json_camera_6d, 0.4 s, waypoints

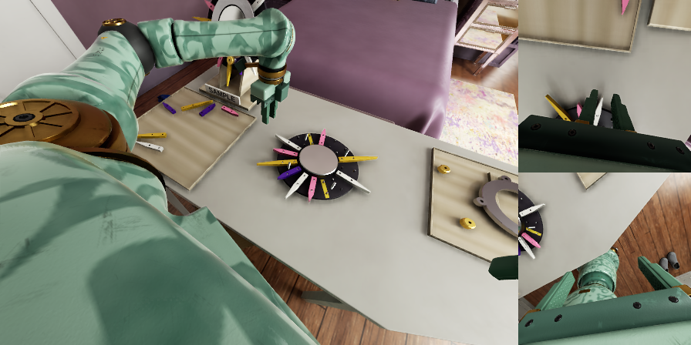R 281 129 154, 0 54 84, 67 62 -40, 110. L 30 -169 559, 0 55 84, 63 -65 43, 24. Base. Head 48 57. Camera 455, 0 -54 -84
{"right": {"position": [0.281, 0.129, 0.154], "rotation": [0.741, -0.563, 0.366, 0.671, 0.622, -0.403], "gripper": 0.110}, "left": {"position": [0.030, -0.169, 0.559], "rotation": [-0.777, -0.528, 0.343, 0.629, -0.650, 0.426], "gripper": 0.024}, "base": [0.000, 0.000, 0.000], "head": [0.835, 0.996]}

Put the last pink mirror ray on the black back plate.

{"right": {"position": [0.281, 0.129, 0.154], "rotation": [0.741, -0.563, 0.366, 0.671, 0.622, -0.404], "gripper": 0.110}, "left": {"position": [-0.089, -0.235, 0.632], "rotation": [-0.816, -0.484, 0.316, 0.578, -0.682, 0.448], "gripper": 0.024}, "base": [0.000, 0.000, 0.000], "head": [0.835, 0.996]}
